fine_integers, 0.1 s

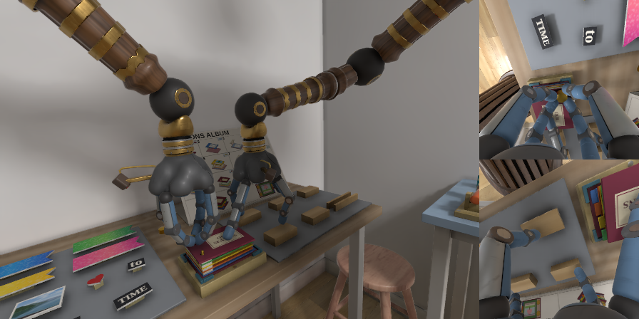R 409 256 856, 3 -3 -100, 77 64 0, 105, tips 0 -63 179, 153 0 151, 0 62 179, -146 0 158. L 324 452 882, -1 1 -100, 61 79 0, 20, tips 0 22 179, 11 -7 173, -3 -18 177, -24 2 179. Base. Camera -126 467 1125, 94 -29 -19, -31 -95 -8
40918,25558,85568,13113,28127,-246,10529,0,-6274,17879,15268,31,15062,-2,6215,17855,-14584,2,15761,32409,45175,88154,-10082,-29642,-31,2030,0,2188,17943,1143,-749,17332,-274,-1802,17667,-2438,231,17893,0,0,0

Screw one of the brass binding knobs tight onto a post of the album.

40910,25550,85529,13050,28068,-322,10571,0,-6289,17881,15491,7,14636,-2,6218,17862,-14541,2,15817,32656,44817,88109,-16008,-27008,90,281,0,1133,17393,745,-19,17087,-38,-789,17060,-702,-38,17060,0,0,0
